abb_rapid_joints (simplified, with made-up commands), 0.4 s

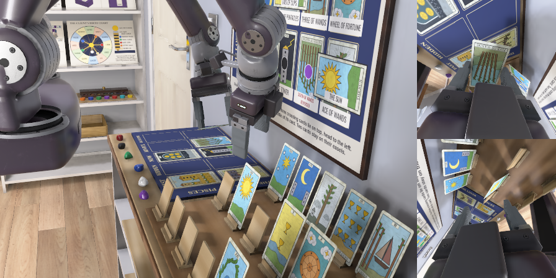R joints 16 17 28 99 38 40 6, 452 -208 210, 15 37 -92, -77 -54 -34, 76. L joints -5 34 22 90 36 34 30, 492 79 147, 5 -34 -94, 82 -53 23, 70. Torso joints 750. Base. Camera 109 -901 481, 33 88 -34, 94 -34 2
T_ROB_R: MoveAbsJ [15.7,16.9,27.7,99.3,37.9,39.8,6.4], v10, fine, tool0;
T_ROB_R: g_MoveTo 75.7;
T_ROB_L: MoveAbsJ [-4.7,34.5,21.7,90.2,36.2,34.1,29.7], v10, fine, tool0;
T_ROB_L: g_MoveTo 69.7;
Set_torso [750.4];
Set_base [0.0,0.0,0.0];

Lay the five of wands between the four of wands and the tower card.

T_ROB_R: MoveAbsJ [25.2,21.0,26.2,91.9,16.6,38.5,-15.8], v400, fine, tool0;
T_ROB_L: MoveAbsJ [-7.2,43.4,18.6,80.8,15.7,35.4,20.8], v150, fine, tool0;
T_ROB_L: g_MoveTo 68.6;
Set_base [0.1,0.0,0.0];
